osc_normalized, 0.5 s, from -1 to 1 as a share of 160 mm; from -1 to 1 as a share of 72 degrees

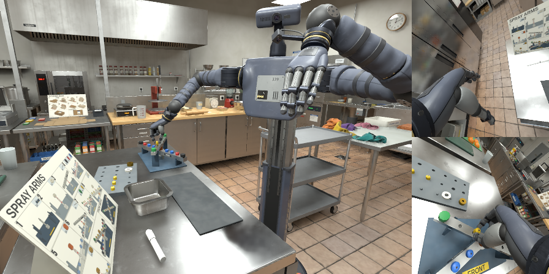R 286 -570 1039, 0 0 -100, 53 -85 0, 3, tips 16 34 124, 16 59 125, 6 45 63, -10 43 56, -22 42 51. L 563 237 1328, 0 0 -100, -100 0 0, 96, tips 15 12 123, 21 -106 124, 4 -106 125, -13 -107 122, -28 -104 102. Base. Camera 1100 383 1392, -77 -58 -26, -60 80 1

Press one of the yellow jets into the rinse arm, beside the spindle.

[-0.001, 0.001, -0.049, 0.000, 0.000, 0.000, 1.00, 0.000, 0.000, 0.000, 0.000, 0.000, 0.000, 0.000, 0.000, 0.000, 0.000, 0.000, 0.000, 0.000, 0.000, 0.000, 0.000, 0.000, 0.000, 0.000, 0.000, 0.000, -1.00, 0.000, 0.000, 0.000, 0.000, 0.000, 0.000, 0.000, 0.000, 0.000, 0.000, 0.000, 0.000, 0.000, 0.000, 0.000, 0.000, 0.000, 0.000]
